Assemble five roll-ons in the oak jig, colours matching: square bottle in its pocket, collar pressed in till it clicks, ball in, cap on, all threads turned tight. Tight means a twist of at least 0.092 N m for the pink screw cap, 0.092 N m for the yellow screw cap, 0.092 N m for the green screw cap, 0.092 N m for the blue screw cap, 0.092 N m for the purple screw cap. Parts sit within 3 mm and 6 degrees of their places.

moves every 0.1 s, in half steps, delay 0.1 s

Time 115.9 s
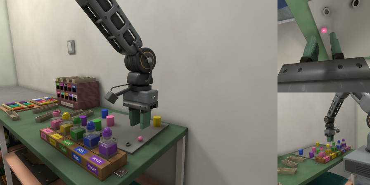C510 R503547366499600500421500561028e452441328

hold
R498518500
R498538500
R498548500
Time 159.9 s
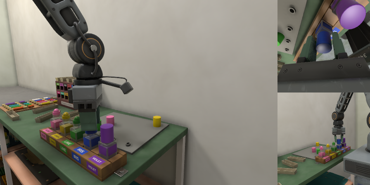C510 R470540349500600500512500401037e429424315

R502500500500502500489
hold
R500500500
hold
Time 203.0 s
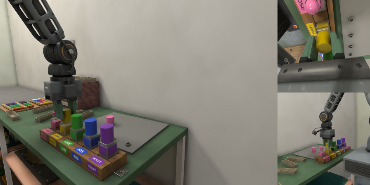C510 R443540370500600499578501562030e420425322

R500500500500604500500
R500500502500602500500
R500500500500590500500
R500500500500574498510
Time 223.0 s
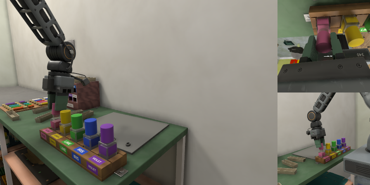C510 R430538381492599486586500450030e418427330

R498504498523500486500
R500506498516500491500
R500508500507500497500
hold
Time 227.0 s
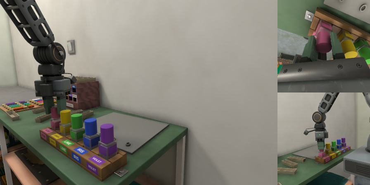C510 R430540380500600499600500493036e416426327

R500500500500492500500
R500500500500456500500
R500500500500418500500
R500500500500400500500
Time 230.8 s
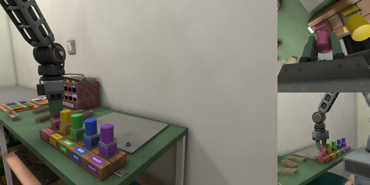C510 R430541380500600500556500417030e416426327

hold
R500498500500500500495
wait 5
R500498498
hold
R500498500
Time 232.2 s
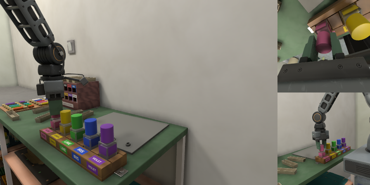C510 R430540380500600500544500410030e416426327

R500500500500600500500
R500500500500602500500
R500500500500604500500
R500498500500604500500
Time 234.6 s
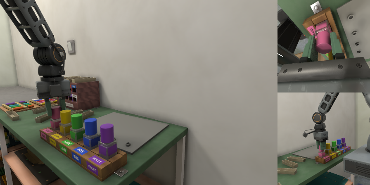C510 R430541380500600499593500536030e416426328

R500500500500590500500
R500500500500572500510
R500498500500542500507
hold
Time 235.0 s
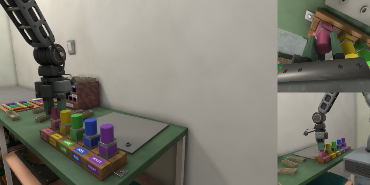C510 R430541380500600499600500494030e416426328

hold
R500500500500492500500
R500500500500462500500
R500500500500430500500
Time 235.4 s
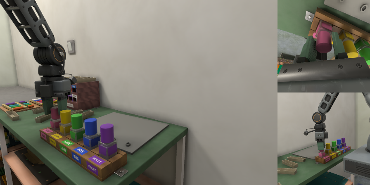C510 R430541380500600499600500505037e416426327

R500500500500416500500
R500500500500414500500
R500500500500412500500
R500500500500414500500
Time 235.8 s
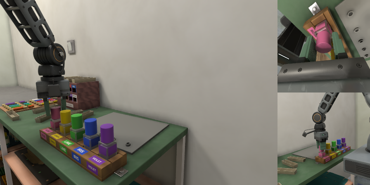C510 R430541380500600499576500565037e416426327

R500500500500424500500
R500500500500440500500
R500500500500466500500
hold
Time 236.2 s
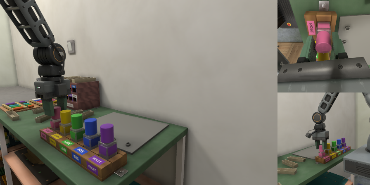C510 R430541380500600499541501591037e416426328

hold
R500500498500500500489
hold
hold
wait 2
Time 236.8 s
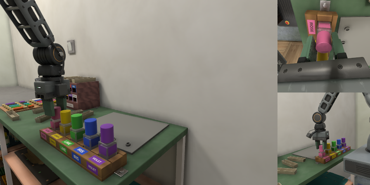C510 R430541380500600499540500591031e416426327

hold
R500500500500502500500
R500500500500516500500
R500500500500530500500
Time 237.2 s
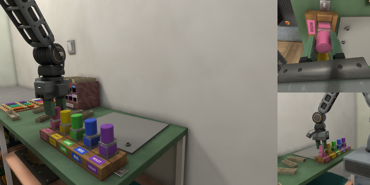C510 R430541380500600499545501589030e416426327

R500500500502542500500
R500500500502548500500
R500500500500546500500
R500500502500542500500
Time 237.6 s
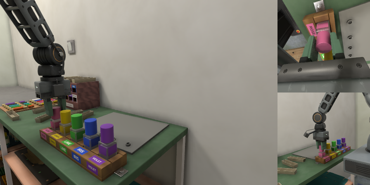C510 R430541380500600500572500570030e416426327

R500500500500536500500
R500500500500532500500
R500500500500528500500
R500500500500526500500
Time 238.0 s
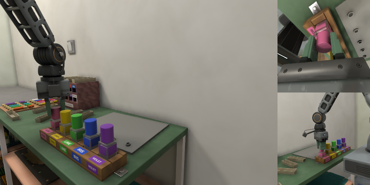C510 R430541380500600499587500550030e416426328

R500500500500522500500
R500500500500514500500
R500500500500510500500
R500500500500498500500
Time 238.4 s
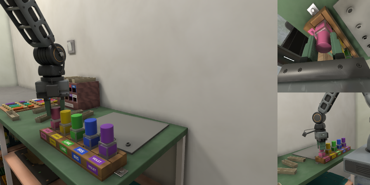C510 R430541380500600499592500540030e416426328

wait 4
R500500500500500500510
R500500500500500500508
hold
hold
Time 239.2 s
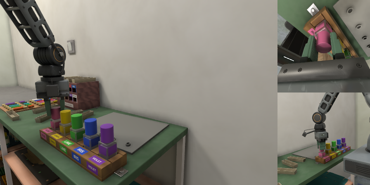C510 R430541380500600499591500542030e416426328

hold
hold
hold
hold
R500470500500496500500
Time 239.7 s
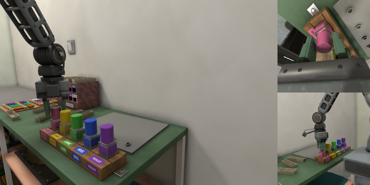C510 R430541380500600499591500542038e416426328

R498440498500492500532
R487420483500482500500
R474418466500470500500
R463426452500464500500
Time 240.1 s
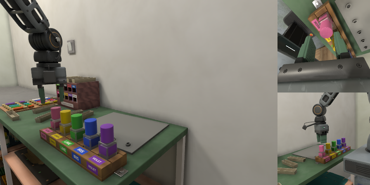C510 R427526377500600500584500554053e412421313

R458440445500464500500
R464458454500466502500
R476472469498470502500
R489486484498482500500
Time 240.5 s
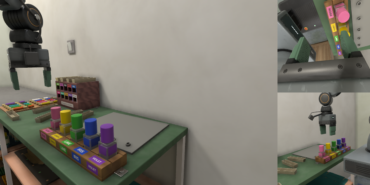C510 R420515367500600500568500573070e408420297

hold
R498500500
hold
hold
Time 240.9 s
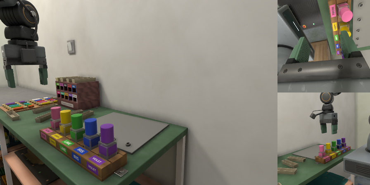C510 R419515366500600499566500575070e408420296

hold
hold
hold
hold
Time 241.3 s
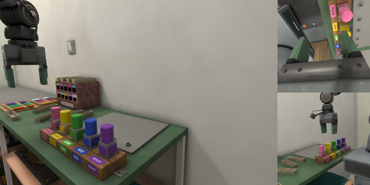C510 R419515366500600499566500575070e408420296

hold
hold
hold
hold
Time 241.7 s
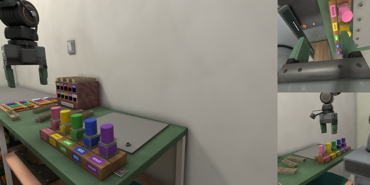C510 R419515366500600499566500575070e408420296

done
